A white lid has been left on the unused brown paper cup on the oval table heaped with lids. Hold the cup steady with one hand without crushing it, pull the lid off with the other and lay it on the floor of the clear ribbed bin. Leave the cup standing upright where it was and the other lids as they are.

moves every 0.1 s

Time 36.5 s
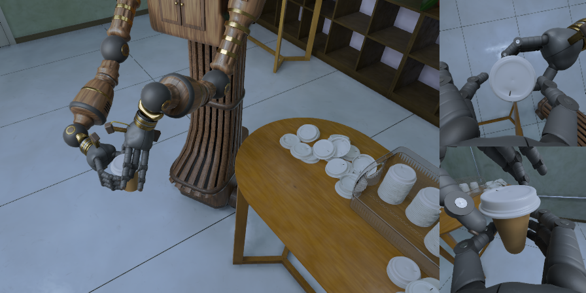C544 R433685416579514441440500420049t500465645i523532647m500532646r477531646e409641526 L436673416455588484469502595088t500554645i523397629m500448647r477397629e499656495

Rm500495499 Lt500495500i500506505m500507500r500506505
Rr500496499 Lt500500499i500501500m500502500r500501500
Li500497497m500498500
Lt500498500i500494495m500499500
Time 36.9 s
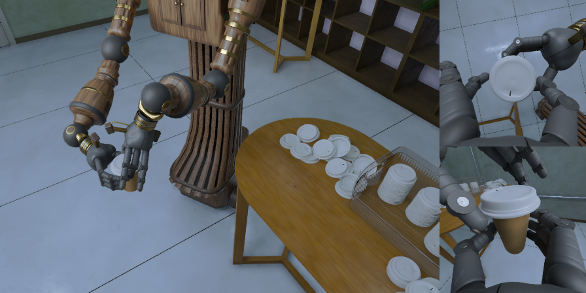C544 R433685416579514441440500420049t500465645i523532647m500531646r477530646e409641526 L436673416455588484469502595085t500553645i523402633m500450647r477399630e499656494

L500500500t500496500
Lt500495500m500499499
Lt500495500m500499500r500499500
Lt500499500m500503500
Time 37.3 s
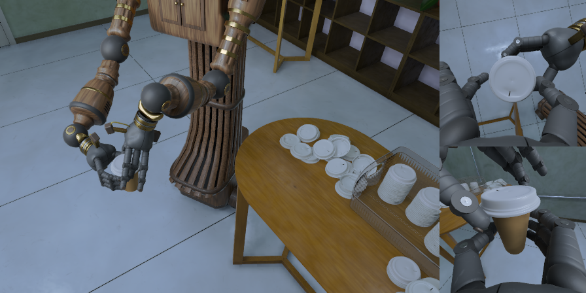C544 R433686416579514441440500420048t500465645i523532647m500531646r477530646e409641526 L436673416455588484469502595083t500550645i523398629m500450647r477397629e499656494

Lt500496500i500502502m500509500r500502502
Lt500493501i500506505m500513500r500506505
Lt500495500m500509500r500504504
Lt500498500i500499500m500501500r500499499
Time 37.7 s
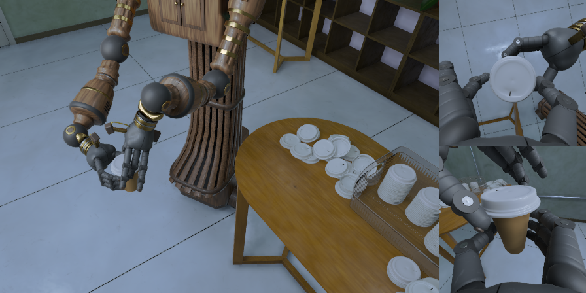C544 R433686416579514441440500420048t500465645i523532647m500531646r477530646e409641526 L436673416455588484469502595080t500550645i523402633m500453647r477401632e499656494

Lt500501500i500495496m500497500r500496496
Lt500502500m500496500
Li500498498r500497498
Lr500499500
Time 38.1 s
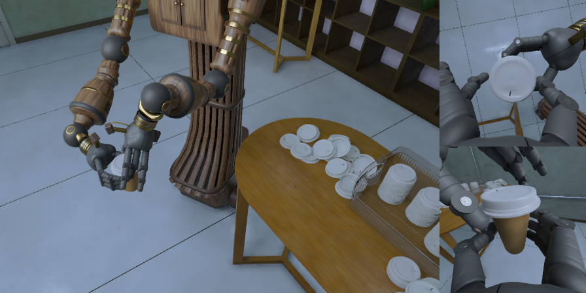C544 R433685416579514441440500420048t500465645i523532647m500531646r477530646e409641526 L436673416455588484469502595085t500551645i523398630m500449647r477397628e499656494

L500499500501500500500
L500499500502500501500
L501499500502500501500
L501500500r500499499
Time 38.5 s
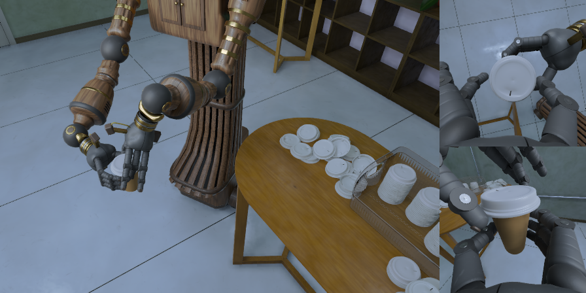C544 R433686416579514441440500420048t500465645i523532647m500531646r477530646e409641526 L436673415454588486469499595085t500552645i523398629m500449647r477399630e500656493

hold
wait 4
Lt500496500m500504500r500499499
Lt500495500m500505500
Lt500499500
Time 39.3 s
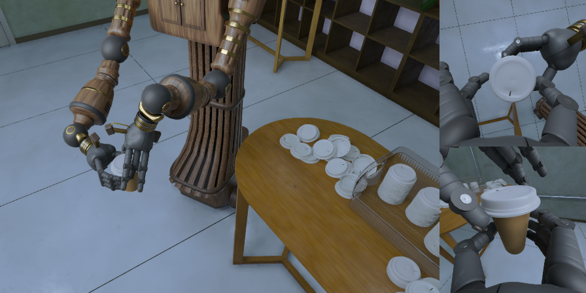C544 R433686416579514441440500420048t500465645i523532647m500531646r477530646e409641526 L436673416454588486469499595082t500550645i523398629m500451647r477399631e500656493

Lt500501500m500501500
Lt500498500i500501501m500506500r500499499
Lt500493500i500506505m500511500r500502502
Lt500491500m500512500r500506505
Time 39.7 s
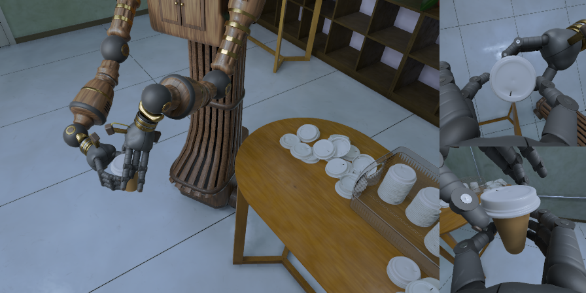C544 R433685416579514441440500420048t500465645i523532646m500531646r477530646e409641526 L436673416454588486469499595080t500550645i523400632m500453647r477401632e500656493

Lt500490500i500506505m500512499r500508506
Rr500497501 Li500506505r500508506
Li500507505r500506504
Li500507505r500506504
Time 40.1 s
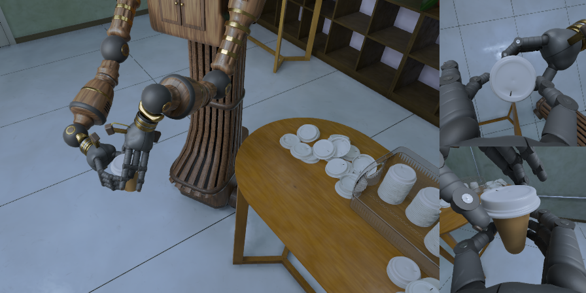C544 R433686416579514441440500420048t500465645i523532647m500531646r477531647e409641526 L436673416454588486469499595079t500550645i523406637m500454646r477408638e500656493

Li500506504r500506504
Li500506504r500506503
Rt500507499m500497500r500498499
Ri500495499
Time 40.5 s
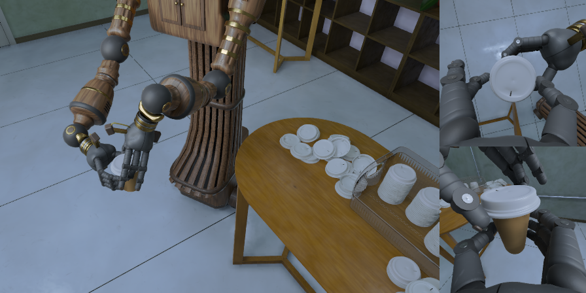C544 R433685416579514441440500420049t500465645i523532647m500532646r477531647e409641526 L436673416454588486469499595079t500550645i523414642m500453646r477416642e500656493

Rt500506499 Li500501500r500505502
hold
Rt500507499 Lm500512500r500505503
Rt500508499m500496499r500497499 Li500503501
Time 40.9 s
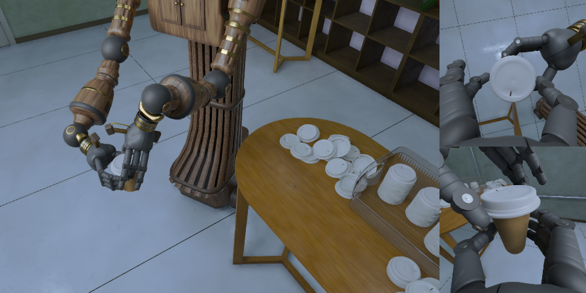C544 R433685416579514441440500420049t500465645i523532646m500532647r477531647e409641526 L436673416454588486469499595079t500550645i523415642m500453646r477420644e500656493

Ri500494499 L500498500i500504502r500502501
Li500505502
Rt500509499 L500498500i500505502
L500497501
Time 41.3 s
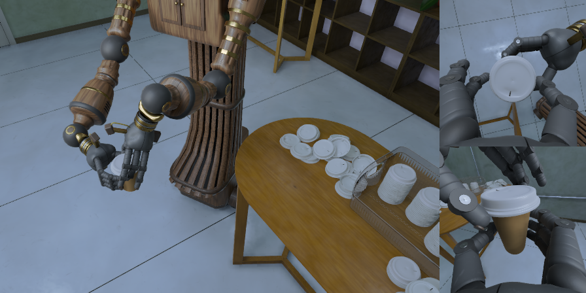C544 R433685416579514441440500420049t500465645i523532647m500532646r477531646e409641526 L436673415454588486469499595079t500549645i523421644m500453647r477422645e500656493

L500496501
L500496501
L500497500
L500497500
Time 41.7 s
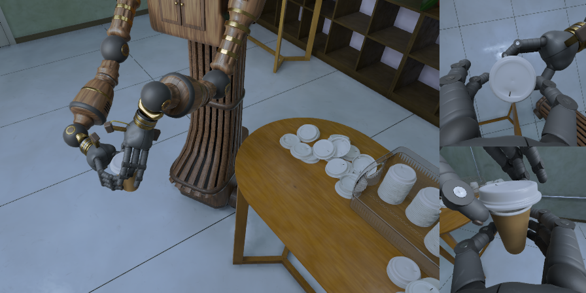C544 R433686416579514441440500420049t500465645i523532646m500532646r477531646e409641526 L436671416454588486469499595079t500549645i523422645m500453647r477422645e499655493

L501497500
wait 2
L500500501
Rt500507499
hold
Rt500506499i500496499m500497500r500498500 L501498500
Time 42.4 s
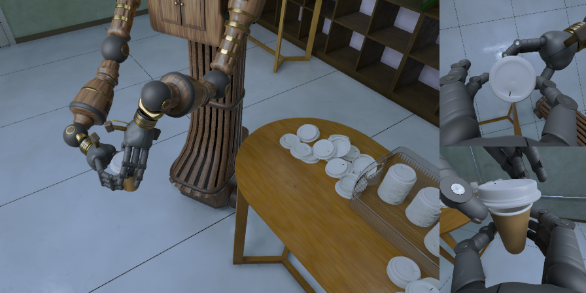C544 R433686416579514441440500420049t500465645i523532646m500532646r477531646e409641526 L436671416454588486469499595079t500549645i523422645m500453647r477422645e499655493

Rt500502500i500499500m500499500r500499500 L504492500t500494500m500511499
Rt500499500i500501500m500501500r500501500 L510485498t500495500i500499500m500510500r500499499
Rt500498500i500502500m500502500r500502500 L525486495i500497499m500509500r500497498
Rt500498500i500503500m500503500r500503500 L542490493500499499500t500495500i500496498m500508500r500495498
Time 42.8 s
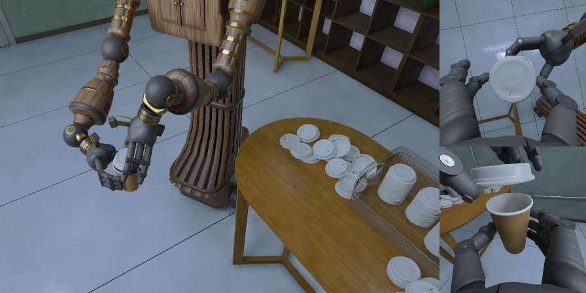C544 R433685416579514441440500420051t500464645i523534647m500533646r477532647e409641526 L439667415454588486469499595079t500549645i523421645m500453647r477422645e503655490

Ri500502500m500502500 L554497491499498498500i500495498r500495498
L560503490499498498500t500496500i500495498m500507500r500495498
L562506490499498498500i500496498r500497498
L561506490499498497500i500498498r500497498
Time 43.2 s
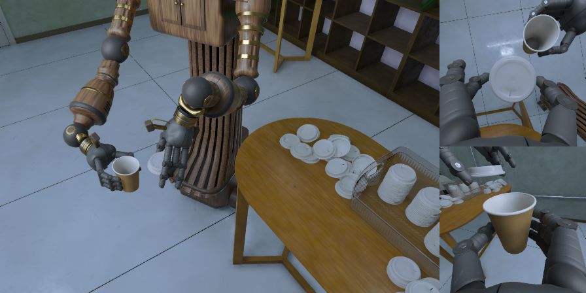C544 R434686416579514441440500420055t500462645i523536647m500535646r477534647e409641526 L467667410458589483466502594080t500550645i523415642m500453647r477416642e527657486

L561505490499498497500i500498498r500497498
L561505490499498498500m500506500
L561505490498498498500i500498499r500498499
Rt500501499i500499500 L561506490498498497500i500498499
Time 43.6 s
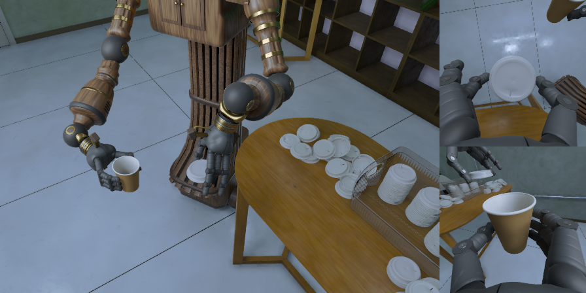C544 R433686416579514441440500420057t500461645i523537647m500536646r477535647e409641526 L491669406461590480464505593080t500550645i523414640m500453647r477413640e555652486

L561506490499498497500
Ri500499500 L561505489499498498500
Rt500505500i500498500m500498500r500498500 L561505489498498498500
L561506490498497497500
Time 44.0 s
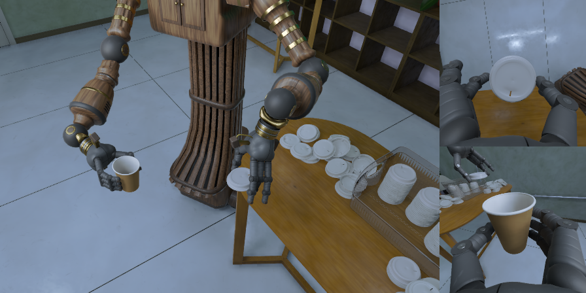C544 R433686416579514441440500420058t500460645i523537647m500536646r477535647e409641526 L522672401466591476461509592080t500550645i523412640m500453647r477412640e581639489

Rt500505500 L561505490
Ri500497500 L561505490499498498500
L561505490498497497500
L561505490498498497500
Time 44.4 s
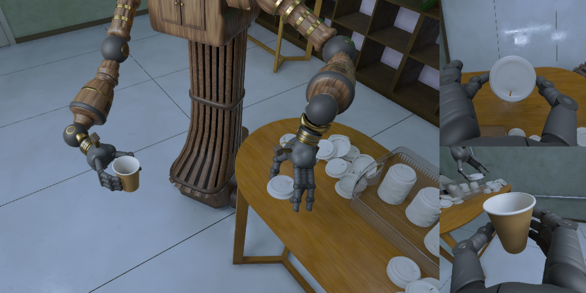C544 R434685416579514441440500420057t500461645i523537647m500536647r477534647e409641526 L550674397470592473458512590080t500550645i523412640m500453647r477412640e597622493

L561505490498498497500
L561506490498497497500
L561506490
L561506492499498497500
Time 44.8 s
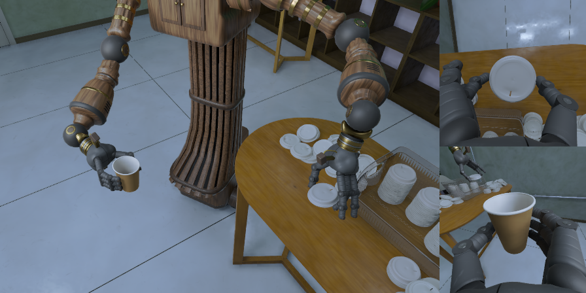C544 R433685416579514441440500420056t500461645i523537647m500535647r477534647e409641526 L577677392474592470456516588080t500550645i523412640m500453647r477412640e603611494

Rt500503500i500498500 L561507495499497496500
L561508500500497495500
Rt500502500 L556509505501498495500
Rm500499500 L551509510502498494500
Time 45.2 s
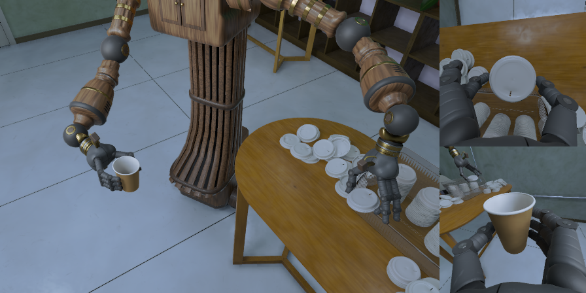C544 R433685416579514441440500420056t500461645i523536647m500535647r477534647e409641526 L604681392481593469454519587080t500550645i523412640m500453647r477412640e603610493

Rr500499500 L547510514502498493500
Ri500499500 L544511517503498493500
L541511520503498493500
L537511522503498493500
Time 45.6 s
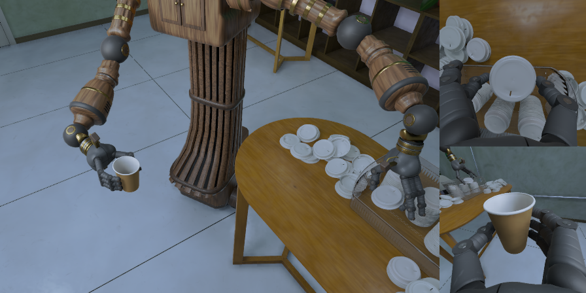C544 R433686416579514441440500420056t500461645i523537647m500535647r477534647e409641526 L624686399491596473453520586080t500550645i523412640m500453647r477412640e604608495

L528508518503499494500
L518505512502499496500
L509502506
L503500502501500499500
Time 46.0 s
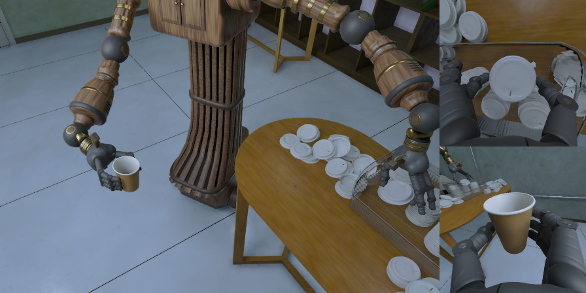C544 R434685416579514441440500420056t500461645i523537647m500535647r477534647e409641526 L633689405497597476453520586080t500550645i523412640m500453647r477412640e606606496

hold
hold
L499507501501499498500
L499516501502499495500
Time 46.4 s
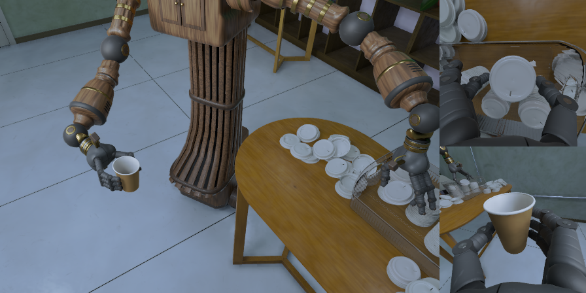C544 R433685416579514441440500420056t500461645i523537647m500535647r477534647e409641526 L633690405499597477453520586080t500550645i523412640m500453647r477412640e605608496

L499526501503498493500
L499532500503498492500
L499534500503499494500
L499531500501499497500
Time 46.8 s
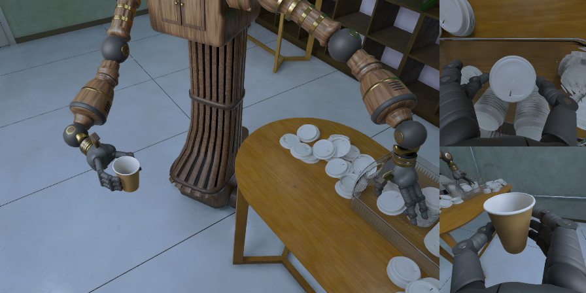C544 R433686416579514441440500420056t500461645i523537647m500535647r477534647e409641526 L633703406509598482453520586080t500550645i523412640m500453647r477412640e598621493

L499525500500499498500
L500519501500500499500
L500514501
L500511500
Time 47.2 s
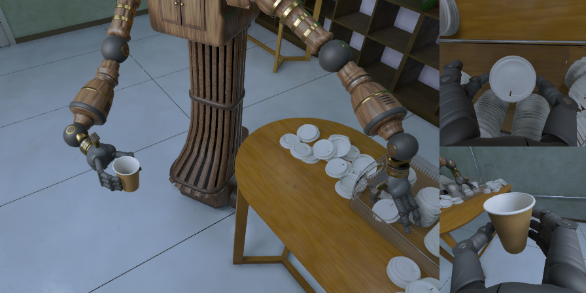C544 R433686416579514441440500420056t500461645i523537647m500535647r477534647e409641526 L633712406510598482453521586080t500550645i523412640m500453647r477412640e592627489

L500508499
L500507500t500497500m500505500r500499500
L500504501t500499500m500502500r500499500
Lt500501500m500499500r500501500
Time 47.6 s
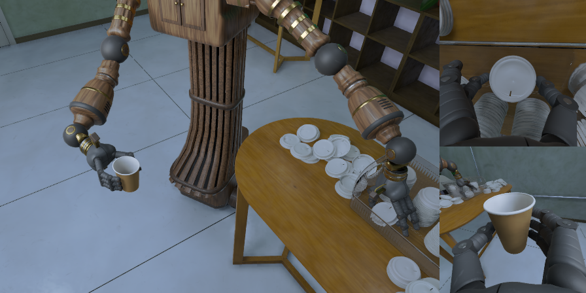C544 R433685416579514441440500420056t500461645i523537647m500535647r477534647e409641526 L633715406510598482453521586080t500550645i523412640m500452647r477411640e589628487

Lt500502500m500498500r500501500
Lt500504500m500497500
Lt500505500m500497500
hold
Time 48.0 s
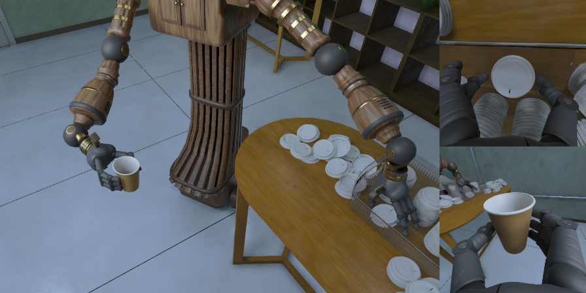C544 R433685416579514441440500420056t500461645i523537647m500535647r477534647e409641526 L633715406510598482453521586085t500551645i523412640m500449647r477412640e589628487

Lt500505500
Lt500505500
Lt500505500
Lt500505500
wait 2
L501493500t500506499i500494496m500498500r500494496
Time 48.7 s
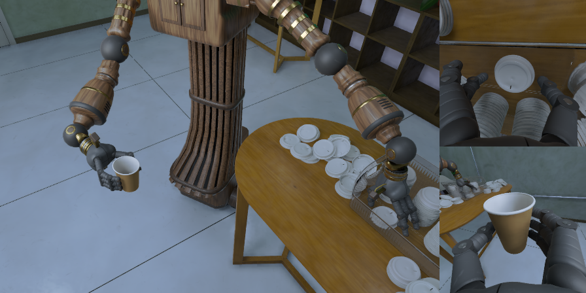C544 R433685416579514441440500420056t500461645i523537647m500535647r477534647e409641526 L633715406510598482453520586090t500555645i523412640m500448647r477412640e589628487

L501483500t500506499i500490493r500490494
L501470500t500501500i500490493m500498500r500490493
L500460501t500498500i500492494r500492493
L500454500499500502500i500494495r500494495
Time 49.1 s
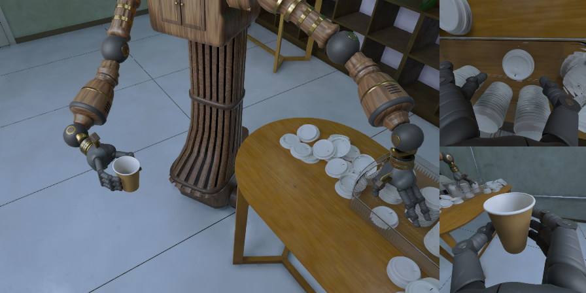C544 R434685416579514441440500420056t500461645i523537647m500535647r477534647e409641526 L633703406510598482453521586095t500558645i523402633m500446647r477402633e598621493

L496454497498501504500
L481461487496502508500i500497498
L466471478494503512500
L457479473493503513500
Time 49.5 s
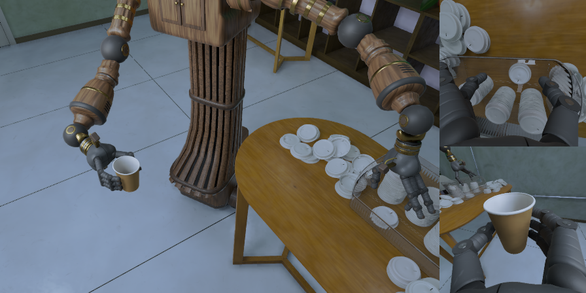C544 R433685416579514441440500420056t500461645i523537647m500535647r477534647e409641526 L625686400499597476453521586093t500557645i523397629m500446647r477397629e604608495

L452483473493503513500
L447486479495503512500
L443487486496503510500
L442489495498503507500
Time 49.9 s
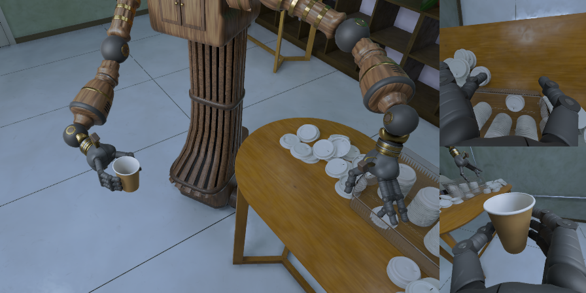C544 R434686416579514441440500420056t500461645i523537647m500535647r477534647e409641526 L598679390480593468453520586093t500557645i523397629m500446647r477397629e602611493

L441491504500503505500
L440493508500502504500
L440494510501502503500
L440493510501503503500
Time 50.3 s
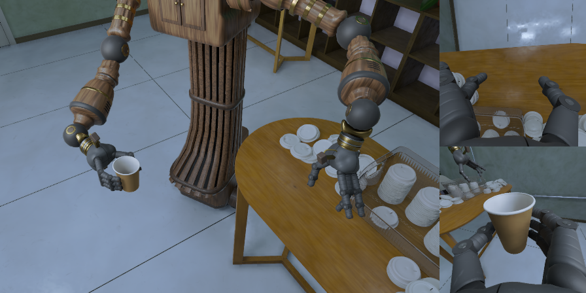C544 R434685416579514441440500420056t500461645i523537647m500535647r477534647e409641526 L571676393475592470456517588093t500557645i523397629m500446647r477398629e604610494

L440493510501503503500
L441494510502502503500
L440493510502502503500
L440493510501502502500
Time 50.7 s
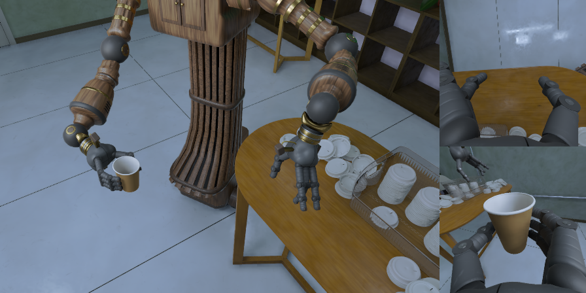C544 R434685416579514441440500420056t500461645i523537647m500535647r477534647e409641526 L544673398470591473458513590093t500557645i523397629m500446647r477398629e597622493

L440493510501502502500
L440493510502502503500
L440493510502503503500
L440494510501503502500
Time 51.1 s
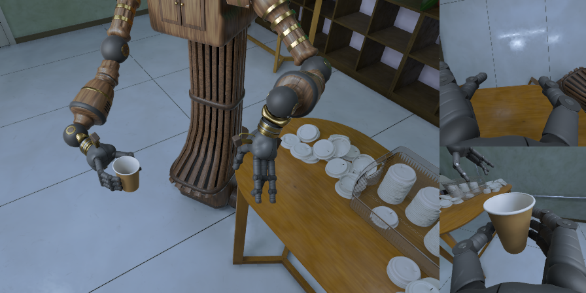C544 R433685416579514441440500420056t500461645i523537647m500535647r477534647e409641526 L521671402466591476460510591093t500557645i523397629m500446647r477398629e580640489

L440494510501502502500
L440493511501502503500
L440493511501502503500
L441493510502502502500
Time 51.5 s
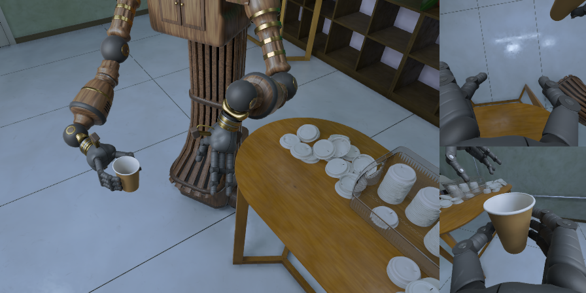C544 R433686416579514441440500420056t500461645i523537647m500535647r477534647e409641526 L490667406462590479463506593093t500557645i523397629m500446647r477398629e554653486

L440493510502502502500
L440493510501502502500
L440494511501503502500
L440493511501503503500
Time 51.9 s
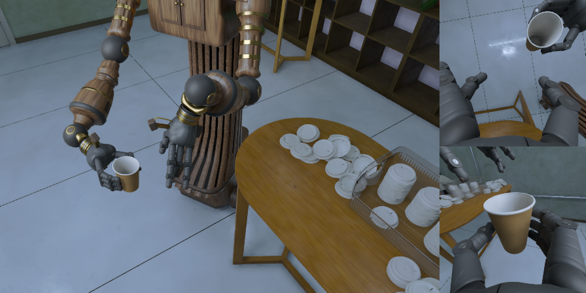C544 R433686416579514441440500420056t500461645i523537647m500535647r477534647e409641526 L467665410459589482466504594093t500557645i523397629m500446647r477398629e525657486

L442493510501502503500
L446494509501502502500
L452495509501502502500
L465496507
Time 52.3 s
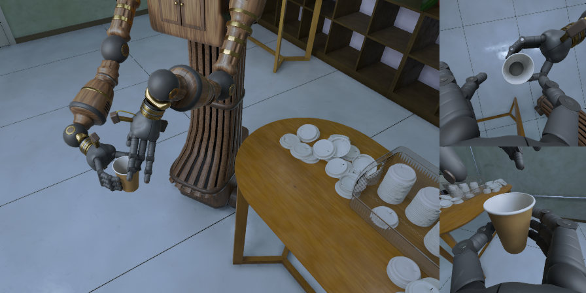C544 R433686416579514441440500420056t500461645i523537647m500535647r477534647e409641526 L440662415455588485470500595093t500557645i523397629m500446647r477398629e503654489

L478497504
L490498502500500501500
hold
hold
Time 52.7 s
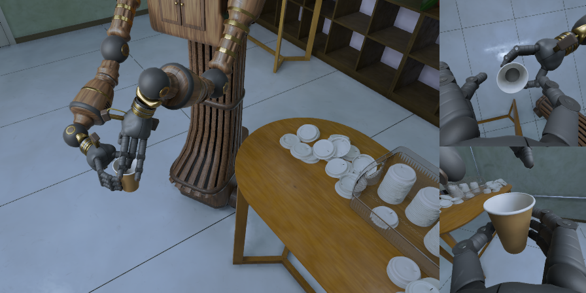C544 R433686416579514441440500420056t500461645i523537647m500535647r477534647e409641526 L436662415454588485470500595093t500557645i523397629m500446647r477398629e498653490

L500499500
hold
hold
L500499500
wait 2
L500499501
hold
L500504501t500497500m500504500
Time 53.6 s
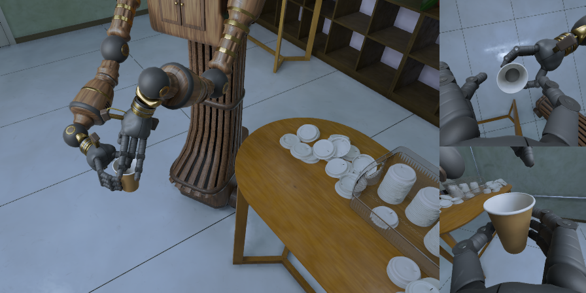C544 R433685416579514441440500420056t500461645i523537647m500535647r477534647e409641526 L436662415454588485469500595093t500557645i523397629m500446647r477398629e498653490

L501513501t500495501i500503502m500507501r500503503
L502519501t500499500i500500499m500501500r500500499
L502521500t500495500i500501501m500505500r500501501
L501520500t500499500i500498498m500499499r500498498
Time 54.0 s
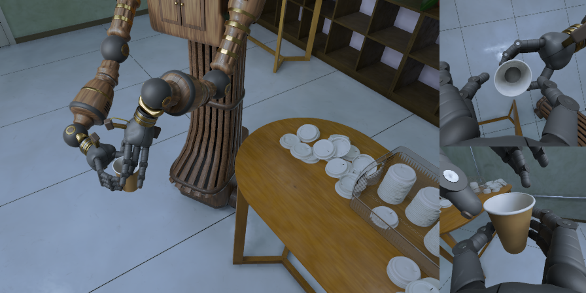C544 R433686416579514441440500420056t500461645i523537647m500535647r477534647e409641526 L437670415454588485470500595085t500553645i523398630m500451647r477398630e499655492

L500517500t500498500i500500501m500504500r500499500
L500512501t500500501i500500499m500497500r500500499
Lt500499500i500498498m500498500r500499499
Lt500500499i500498498
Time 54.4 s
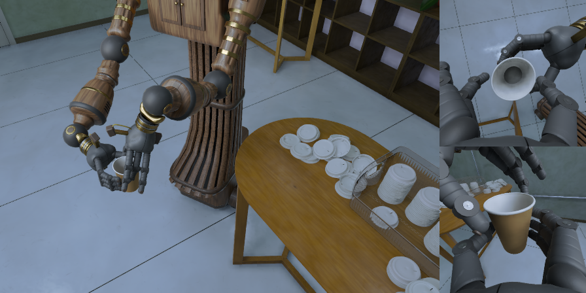C544 R433686416579514441440500420056t500461645i523537647m500535647r477534647e409641526 L437674415454588485469500595085t500552645i523397629m500450647r477397629e500656494

Lt500496500m500504500
Lt500495500
L500499500501501500500t500495500m500505500
Lm500505500
L500500500500500500500m500505500
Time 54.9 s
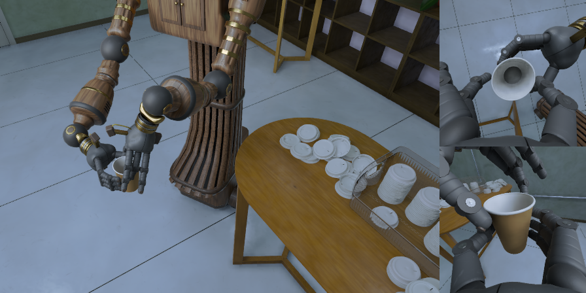C544 R433685416579514441440500420056t500461645i523537647m500535647r477534647e409641526 L436674415454588486470499595077t500548645i523397629m500454647r477397629e500656493

Lt500498500m500505500
Lt500497500m500505500
Lt500497500m500505500
Lt500497500m500505500
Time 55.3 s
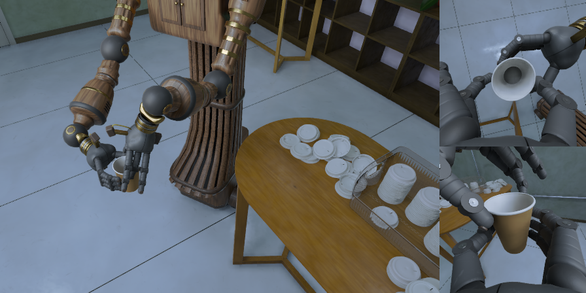C544 R433685416579514441440500420057t500461645i523537647m500535647r477534647e409641526 L436674415454588486470500595068t500546645i523397629m500460647r477397629e500656493

Lt500499500m500501500
Lt500496500i500503503m500506499r500503503
Li500506505r500506505
Lt500495500i500506505m500506499r500506505
Li500506505m500506500r500505504
Li500506505r500506504
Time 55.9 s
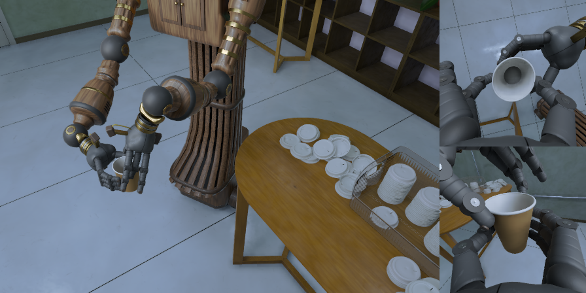C544 R433685416579514441440500420057t500461645i523537647m500535647r477534647e409641526 L436674415454588486470500595065t500544645i523403634m500462646r477403634e500656493

Rt500503499i500498499 Li500506504r500506504
Li500502501m500506499r500505504
Rt500502500 Lr500504503
Rt500501500i500499500r500499500 Li500502501
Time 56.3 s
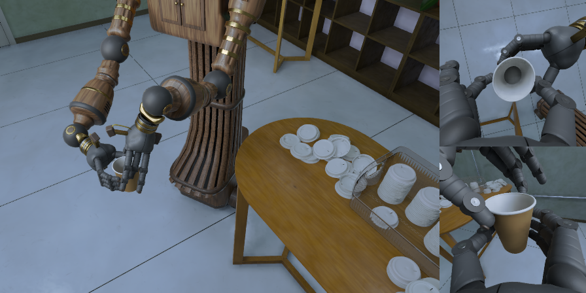C544 R433686416579514441440500420057t500461645i523536646m500535647r477534647e409641526 L436674415454588486470500595064t500544645i523407637m500462646r477408638e500656493

Rt500499500i500501500m500501500r500501500 Lt500496500i500504502r500501500
Rt500498500i500503501m500503500r500503500 Lr500501500
Rt500497500i500504500m500504500r500504500
Rt500495500i500505500m500505500r500505500
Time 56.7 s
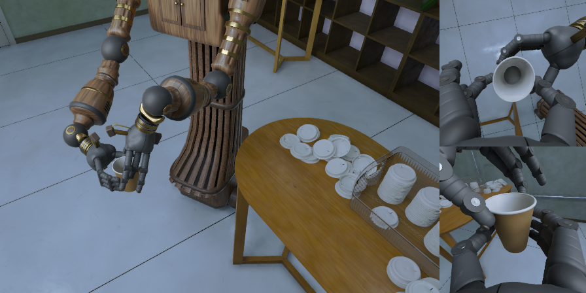C544 R433685416579514441440500420061t500459645i523539647m500538647r477536647e409641526 L436674415454588486470500595064t500544645i523411639m500463646r477411639e500656493

Rt500492500i500507500m500509500r500510500
Rt500494500i500506500m500507500
hold
hold
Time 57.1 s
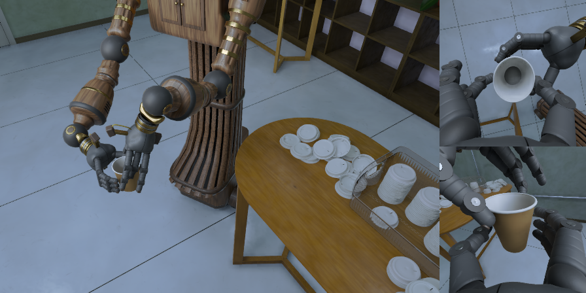C544 R433685416579514441440500420074t500453645i523545647m500545647r477545647e409641526 L436674415454588486470500595063t500543645i523412639m500463646r477411639e500656493

R499499501t500496500i500504500m500504500r500504500 L502499500
R495499504t500488500i500512500m500512500r500512500 L507499495
R489498509t500484500i500517500m500517500r500517500 L515500491500499500500
R483496513t500486500 L524501488500496500500
